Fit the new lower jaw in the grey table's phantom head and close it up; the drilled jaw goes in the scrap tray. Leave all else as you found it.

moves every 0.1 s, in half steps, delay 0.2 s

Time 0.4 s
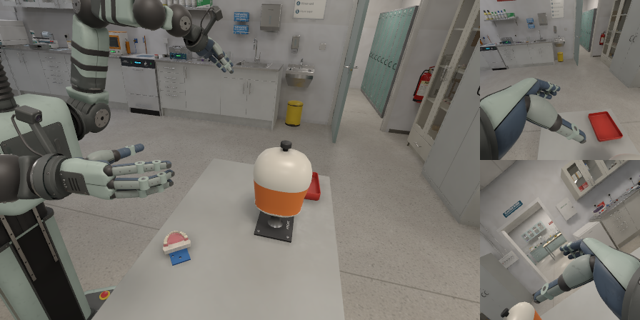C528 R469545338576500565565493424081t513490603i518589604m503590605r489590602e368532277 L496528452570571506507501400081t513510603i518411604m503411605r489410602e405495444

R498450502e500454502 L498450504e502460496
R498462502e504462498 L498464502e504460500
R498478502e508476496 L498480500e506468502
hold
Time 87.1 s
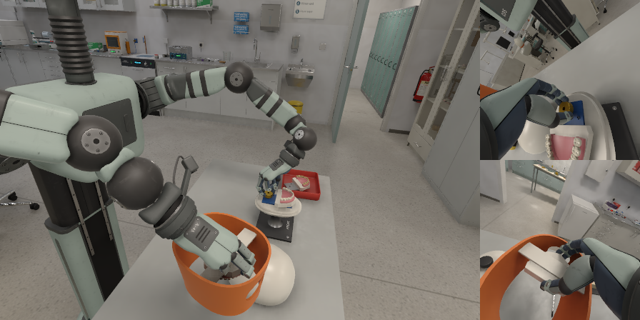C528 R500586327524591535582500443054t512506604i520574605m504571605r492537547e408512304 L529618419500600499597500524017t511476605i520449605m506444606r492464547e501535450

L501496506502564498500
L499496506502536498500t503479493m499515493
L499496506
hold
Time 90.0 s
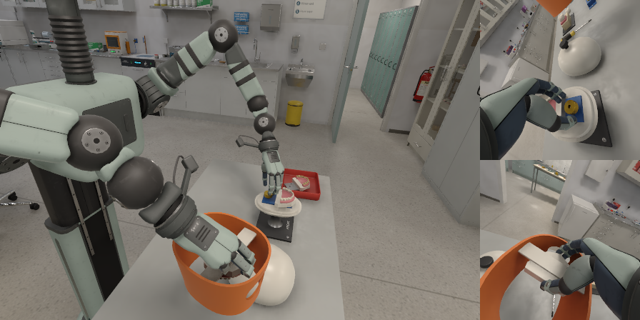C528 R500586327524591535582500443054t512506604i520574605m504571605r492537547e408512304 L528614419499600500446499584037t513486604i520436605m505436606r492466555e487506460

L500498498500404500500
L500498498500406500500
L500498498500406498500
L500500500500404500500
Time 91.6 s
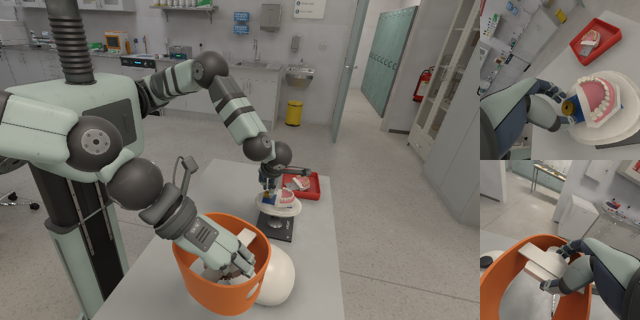C528 R500586327524591535582500443054t513505604i520574605m506571605r492537547e408512304 L530617419500600500510500400037t513485604i520437605m505436606r492466555e483526416

L498504502t500495500i500506500m500506500
Lt500496500i500506500m500506500
Lt500496500i500506500m500506500
Lt500496500i500501500m500501500
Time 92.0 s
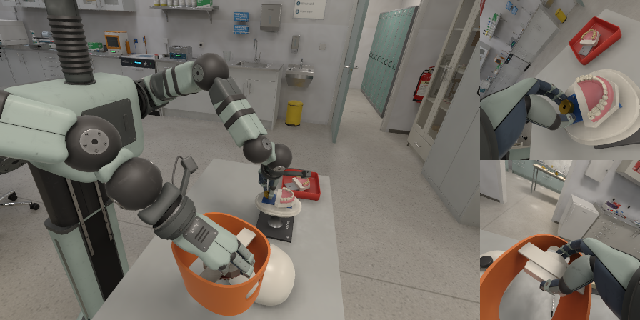C528 R500586326524591535582500443054t513505604i520574605m506571605r492537547e408512304 L530618419500600500509500400024t513480605i520443606m505443606r492466555e484527416

Lt499500500i500502499m500502499
Lt500492498i499506498m500505497r500500499
Lt501484495i499510497m500510496r500500497
Lt502479493i498512496m500512495
L496500502500512500500
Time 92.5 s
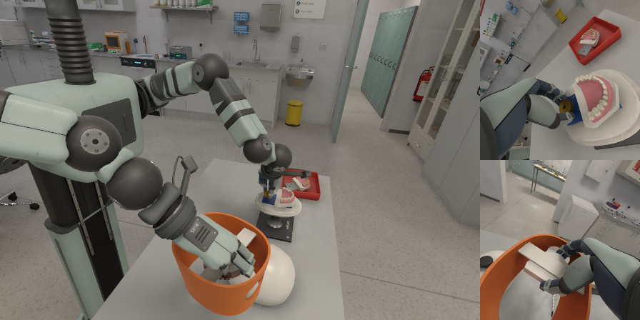C528 R500586327524591535582500443054t513505604i520574605m506571605r492537547e408512304 L530618419500600500509500400021t513478604i520445605m505445605r492466555e484527416

L496498502500534500500t501487496i499509498m500509497r500500498
L496498502500562500500t500487496r500500498
L496498502500592498500t500485496r500500498
L496500502500608498500t500486496m500508497r500500498e478446521
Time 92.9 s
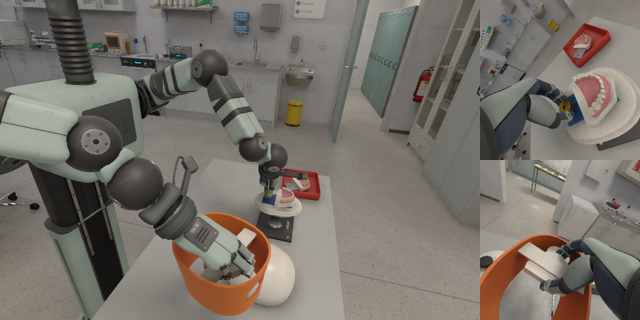C528 R500586327524591535582500443054t513505604i520574605m506571605r492537547e408512304 L530618419500600500484500401019t514477604i520446605m505445605r492466551e482522417

L496500502500610500500t500485495r500500498e490452533
L496500502500612500500t500483495i498510497m499509497r500500498
L497500504500614500500t500481494i498511496m499510496r500499498
Ri499486499m500487497 L497498504500608500500t500480493m499511495
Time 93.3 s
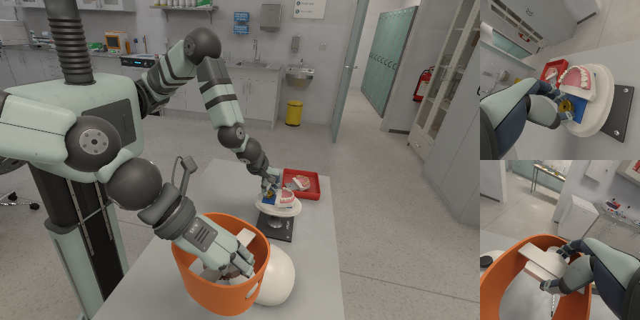C528 R500586326524590535582500443054t513505604i520574605m506571605r492537547e408512304 L529618418500600500417500444019t514477604i520446606m505445605r492466549e478511423

L497498506500600500500
L497498506500594500500r500499499
L497498506500590500500
L497498506500590500500
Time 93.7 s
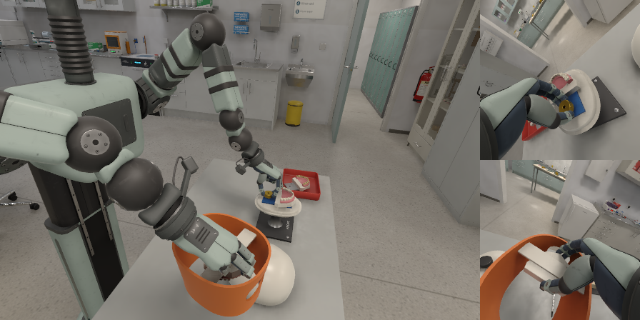C528 R500586326524591535582500443054t513506605i521573605m505571605r492537547e408512304 L529618418500600500401500517018t514476604i520446605m504445605r492465548e482505439

L499498508500596500500
L499498508500602500500
L499498508500608500500
L499498508500612500500
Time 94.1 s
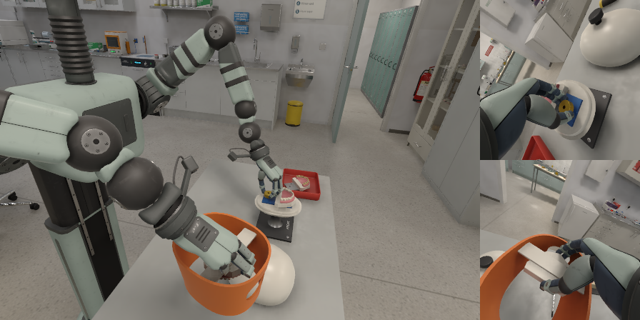C528 R500586327524591535582500443054t513506605i521573605m505571605r492537547e407512304 L528618418500600500436500576018t513476604i520446605m504445605r492464547e488507458

L501498508500612500500
L501498508502614500500
L501496508502614500500
L501498508502614500500
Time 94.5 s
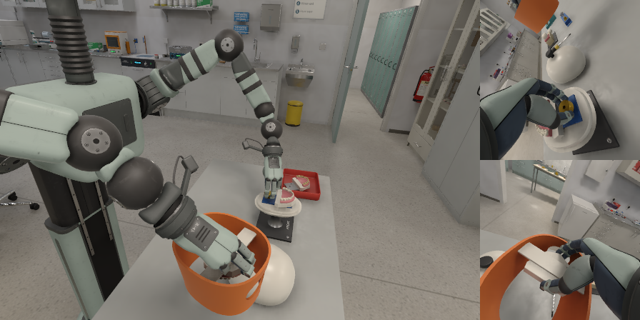C528 R500586327524591535582500443054t513506605i521573605m505571605r492537547e408512304 L528618419500600500513500599018t513476604i520446605m504445605r492464547e494517460

L503498508502614500500
L503498506502614500500
L501498506502612500500
L500498504502612498500
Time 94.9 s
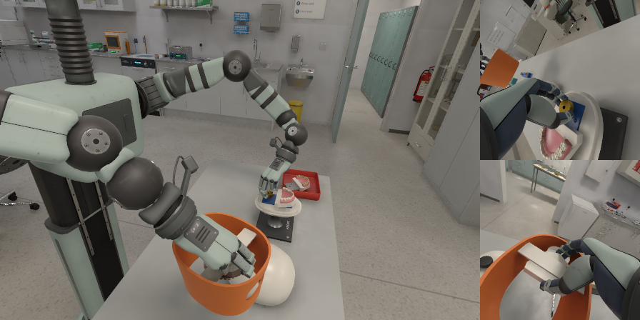C528 R500586327524591535582500443054t513506605i521573605m505571605r492537547e408512304 L529618419500600499583501555018t513476604i520446605m504445605r492464547e500532453

L500498502504602498500
L500498502504580500500
L500498502502552500500
hold
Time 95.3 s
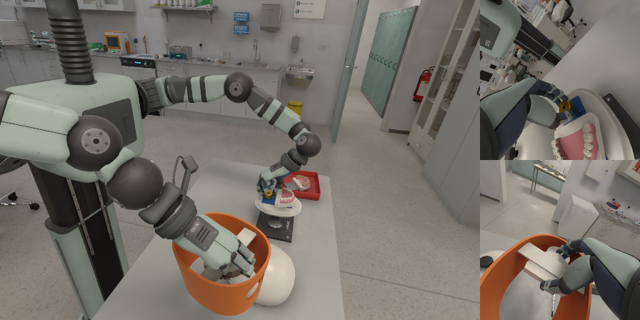C528 R500586327524591535582500443054t513506605i521573605m505571605r492537547e408512304 L529619418500600500599500485018t513476604i520446605m504445605r492464547e501543443

L499498504500506498500
hold
hold
Lt500490497i499507498m500506498
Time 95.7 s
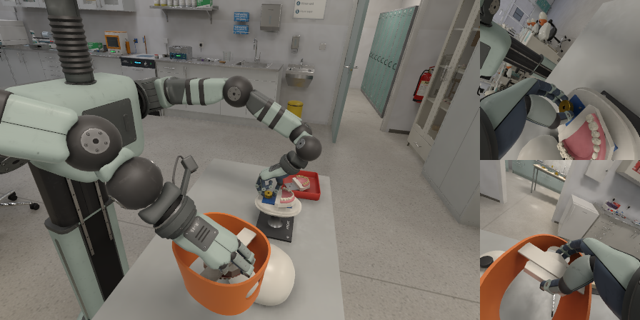C528 R500586327524591535582500443054t513506605i521573605m505571605r492537547e408512304 L529619418500600499597500474018t513476604i520446605m504445605r492464547e501544441

Lt500499500i500501500m500501500
L496498502t500501500i500499500m500499500
L494498503
L495498505t500500499i500499500m500499500
L495496505t500499500i500501500m500501500
L492490503t500502500i500497500m500497500
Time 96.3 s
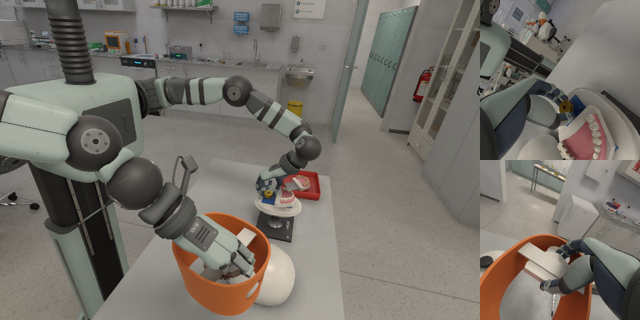C528 R500586327524591535582500443054t513506605i521573605m505571605r492537547e408512304 L529618418500600499597500475022t513479604i520445606m504444606r492464547e501543441

L494484503500496500500m500498500
L498480502500476500500t500505500i500493500m500494500r500501502
L502482502500452500500t500506500i500493500m500494500r500501504
L500488504500424500500t500504500m501495500r500502505
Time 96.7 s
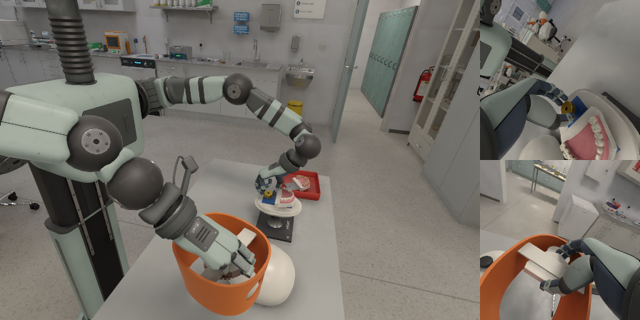C528 R500586327524591535582500443054t513506605i521573605m505571605r492537547e408512304 L528616419500600500598500478026t513481604i520442606m504441606r492464547e501540443

L499494506500400500500r500501505
L497498506498388500500r500501504
L495498505498388500500r500500503e481432545
L494496503498390498500r500500502
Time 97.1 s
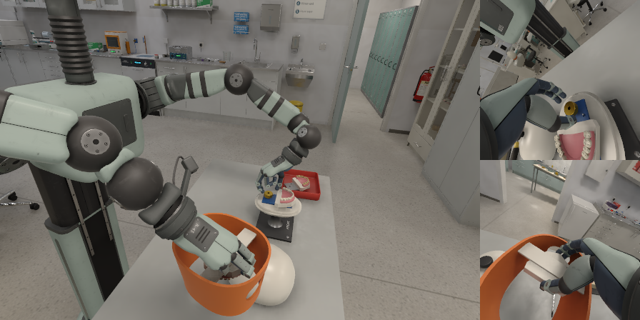C528 R501586327524591535582500443054t513506605i521573605m505571605r492537547e408512304 L529614419500600501592500539037t513485604i521436606m505436606r492466553e500531452

L494498501500390498500
L496498499498390500500i499500500
L496498499498388500500
L498500498500388498500
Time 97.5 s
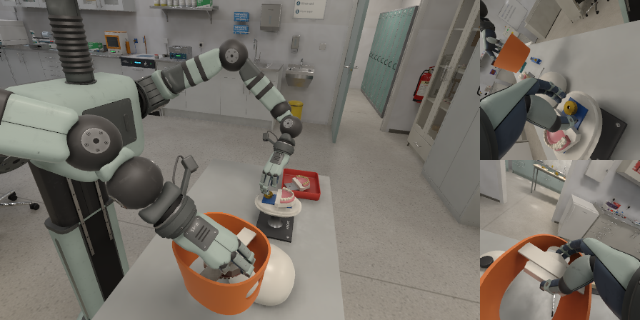C528 R500586327524591535582500443054t513506605i521573605m505571605r492537547e408512304 L529614419500600501532499595037t513485604i520436606m505436606r492466555e493516460

L498500498500388498500
L498498498500388500500
L498498498500390500500
L498498498500394498500
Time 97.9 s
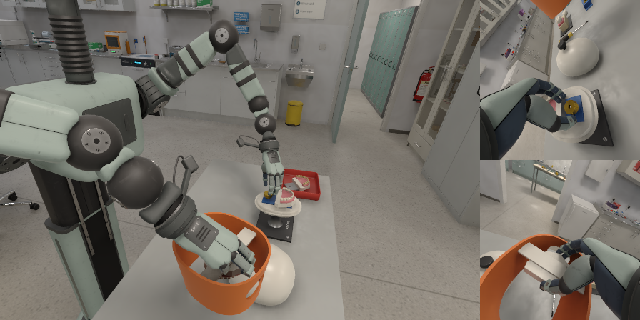C528 R500586327524591535582500443054t513506605i521573605m505571605r492537547e408512304 L528614419499600500451499587037t513485604i520436606m505436606r492466555e486505459

L498498496500404498500
L500498496500408498500
L500500500500406500500
L500500500498404500500
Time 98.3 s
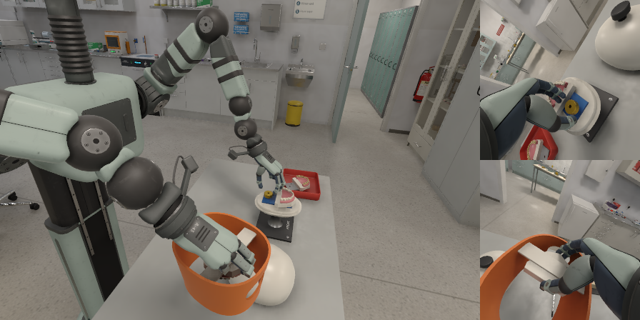C528 R500586327524591535582500443054t513506605i521573605m505571605r492537547e408512304 L528614419500600500405500530037t513485604i520436606m505436606r492466555e479501440

L500500502500396498500
L500500502500388498500
L500498502500386500500
L500498502498386500500
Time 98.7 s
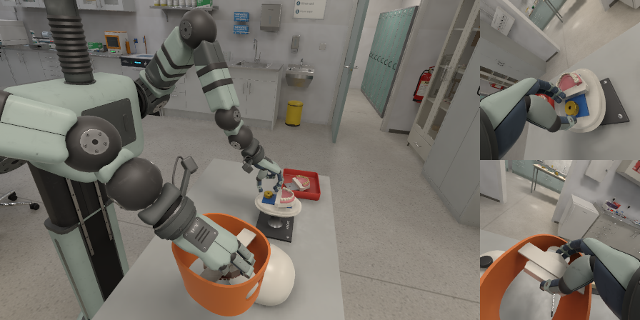C528 R500586327524591535582500443054t513506605i521573605m505571605r492537547e408512304 L529614419500600501409500458037t513485604i520436606m505436606r492466555e474507423

L500500504498388500500
L499502504500392500500
L499508504500412502500
L496512502500438502500
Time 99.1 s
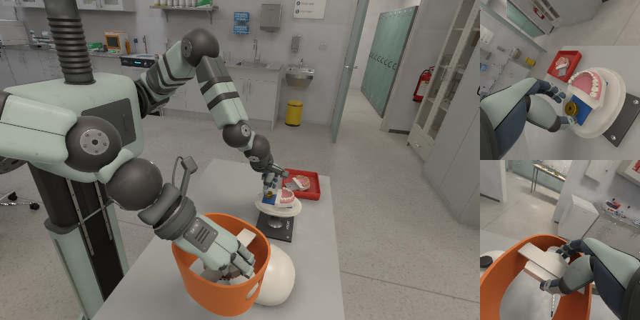C528 R500586326524591535582500443054t513506605i521573605m505571605r492537547e408512304 L530614418500600500471500404037t513485604i520436606m505436606r492466555e480519417

L497514504500468500500
L497512504t500498501i500503500m500503500
L499508504t500495501i500506500m500506500
L498504502t500495500
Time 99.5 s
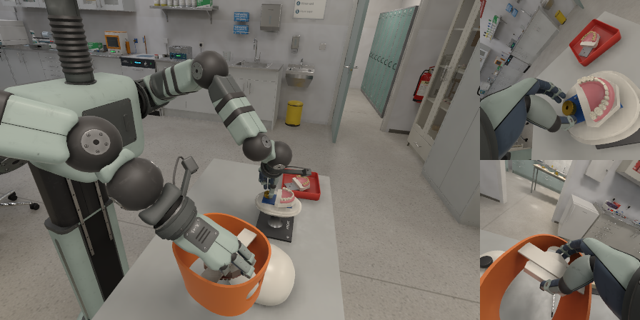C528 R500586326524591535582500443054t513506605i521573605m505571605r492537547e408512304 L530617419500600501510501400037t513485604i520436606m505436606r492466555e483526416

L498504502t500494500i500506500m500506500
Lt500494500i500506500m500506500
Li500506500m500504500
Lt500495499i500501499m500501499
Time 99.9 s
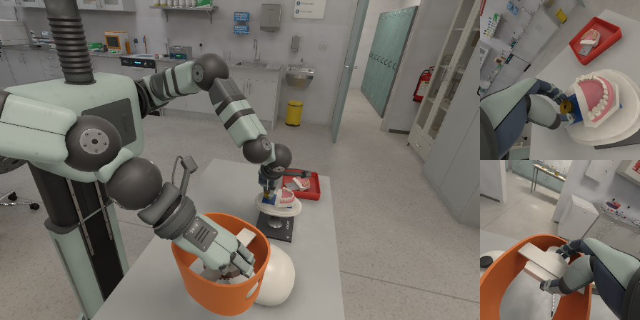C528 R500586326524591535582500443054t513506605i521573605m505571605r492537547e408512304 L529618419500600501509501400025t513480605i520442606m505442606r492466555e484527416

L498500502t500495498i500504499m500504498
Lt501487496i499508498m500508497r500500498
Lt501482494i499511497m499511496
Lr500500497
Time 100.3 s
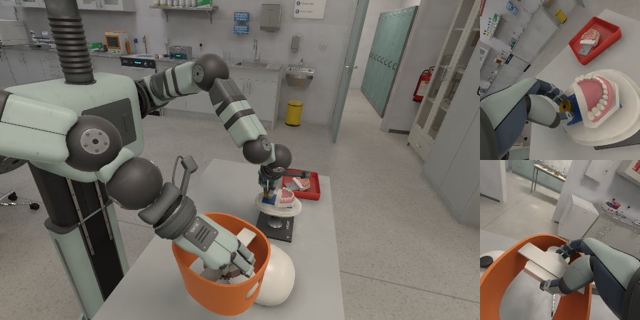C528 R500586327524591535582500443054t513506605i521573605m505571605r492537547e408512304 L530618419500600501509501400020t513476604i520445606m506444605r492466554e484527416

L498498502498514500500
L496498502500538500500t502482494m500510496r500500498
L496498502500566500500r500500498
L496498502500592500500
L497498504500606498500t499486496i498507498m500508497r500500498
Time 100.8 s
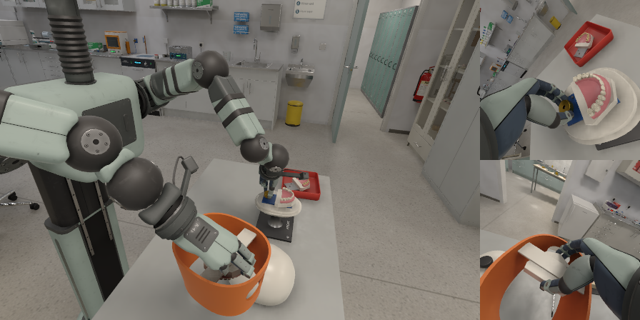C528 R500586327524591535582500443054t513506605i521573605m505571605r492537547e408512304 L530618419500600500489500401018t514476604i521446605m504444605r492466552e481522417

L497498504500612498500r500500498
Rt504529495 L497498504500614500500t499484495i498508498m500509497
L497498504500614500500t499482494i498510497m500510496r500499498
L497498504500608500500t499480493i498511496m500511496
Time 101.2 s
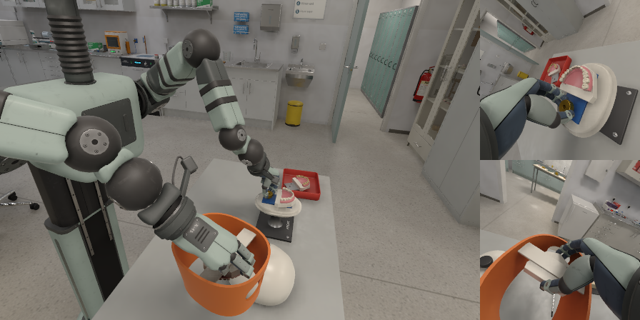C528 R500586326524590535582500443054t513506605i521573605m505571605r492537547e408512304 L529618418500600500422500438018t515476604i520446605m504445605r492466549e476510421

L499498506500600500500
L499498506500594500500t498481493r500499499
L499498506500592500500
Rt501529495 L499498506500592500500
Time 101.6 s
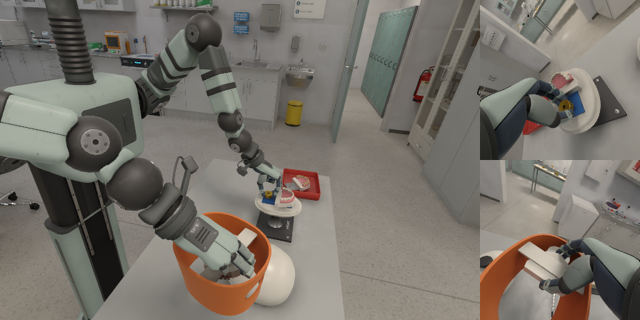C528 R500586326524591535582500443054t514506605i521573605m505571605r492537547e408512304 L529618418500600500400500503018t515475604i519445605m504444605r492465548e479505432

L499498508498596500500
L499498508500604500500
L499496508500610500500
L501496508500612500500
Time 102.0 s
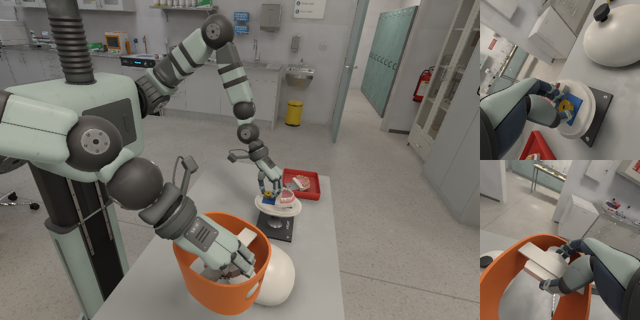C528 R500586327524591535582500443054t514506604i521573605m505571605r492537547e408512304 L528618418500600500424500565018t514475604i519445605m504444605r492464547e486506452

L501496508500616500500
L501496508500614500500
L501498508502616500500t498481493m501512495r500499500
L501496506502616500500
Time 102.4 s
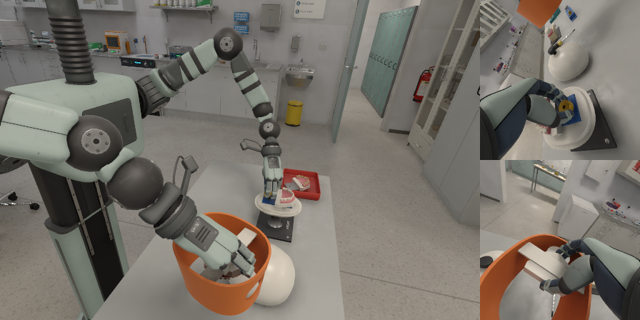C528 R500586327524591535582500443054t513506604i521573605m505571605r492537547e408512304 L528618419500600500506500600018t514475604i519445605m504444606r492464547e495518458

L501496506502614500500
L500498504502612500500
L500498504502612498500
L500498502502612498500
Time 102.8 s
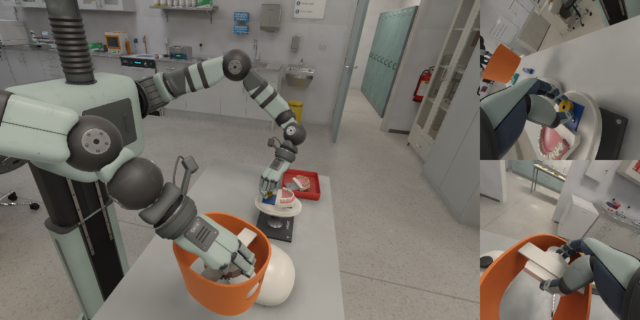C528 R501586327524591535582500443054t513506604i521573605m505571605r492537547e408512304 L529619419500600500579501561018t513475604i519446605m506444606r492464547e501533452

L500498502502596500500
L500498502502574500500
L498498502502548500500
hold
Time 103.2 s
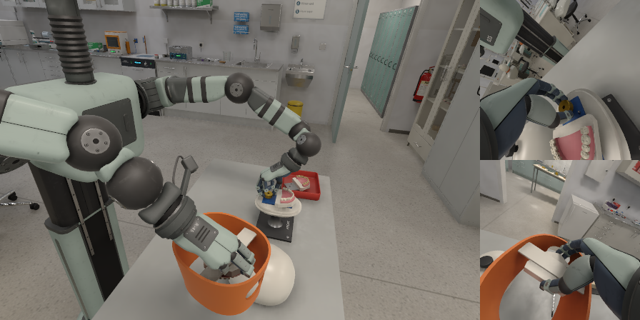C528 R500586327524591535582500443054t513506604i521573605m505571605r492537547e408512304 L529619419500600499599500489018t512475604i519446605m506444606r492464547e501544443

hold
Lt499488497i499507499m500509497
Lt499494499i500503500m500504499
L496498502t501500500i500500499m500501500
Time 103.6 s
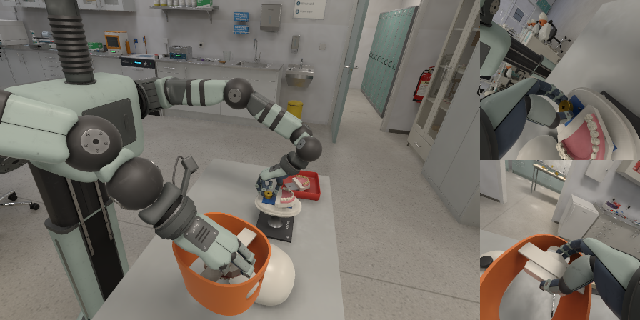C528 R500586327524591535582500443054t513506604i521573605m505571605r492537547e408512304 L529619419499600500597501475019t512476604i520446605m506444606r492464547e501545442

L494498503t500500499i500499500m500499500
hold
L494498503t500500499i500499500m500499500
L492496503t500499500
L492490503t500503500i500496499m500496499
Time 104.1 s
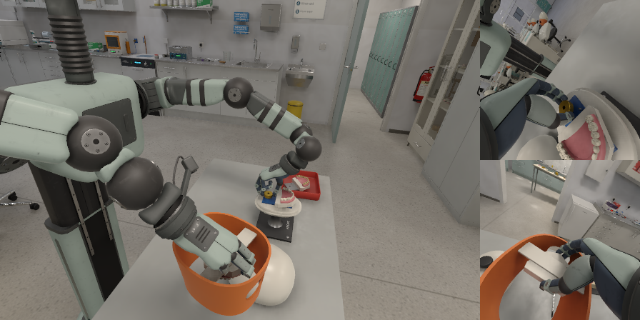C528 R501586327524591535582500443054t513506604i521573605m505571605r492537547e408512304 L529619419500600500597500475022t512478604i520444606m506442606r492464547e501545442

L494484503500498500500i500497500m500498499r500501502
L498480502500478500500t500506500i500494500m500495499r500501503
L502482502500452498500t500506500i500494500m500496500r500502505
L500488504498422498500r500502505
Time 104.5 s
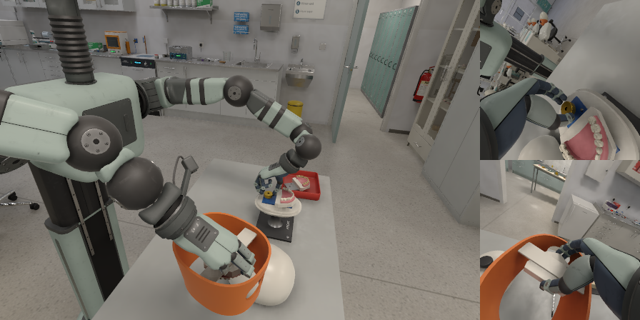C528 R500586327524591535582500443054t513506604i521573605m505571605r492537547e408512304 L528617419500600500597500476027t512480604i520442605m506440605r492464547e501543442

L497494506498400500500i500498500r500501504
L495498507498390500500r500500503
L495498505498388500500r500500502e480430537
L494496501498388500500
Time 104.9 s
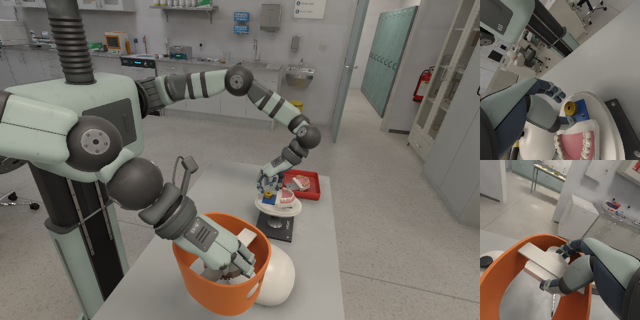C528 R500586327524591535582500443054t513506604i521573605m505571605r492537547e408512304 L529614419500600500596500529037t512485604i520436605m506436605r492466553e501536450

L494498501498388500500
L496498500500388500500
L498498498500390500500
L498498498500388498500
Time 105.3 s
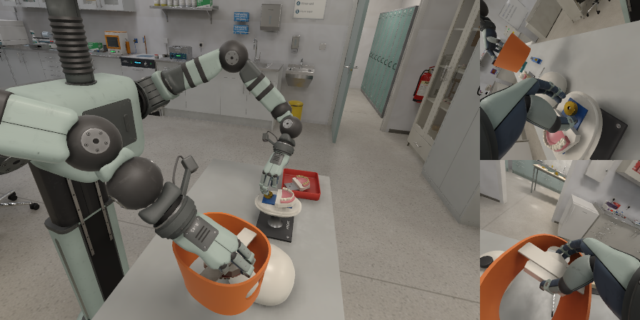C528 R500586327524591535582500443054t513506604i521573605m505571605r492537547e407512304 L529614420499600500532500595037t512486604i520436605m506436605r492466555e493516458

L496500497500388498500
L496500497500388498500
L498498498500388500500
Rt501528496 L500498498500396498500
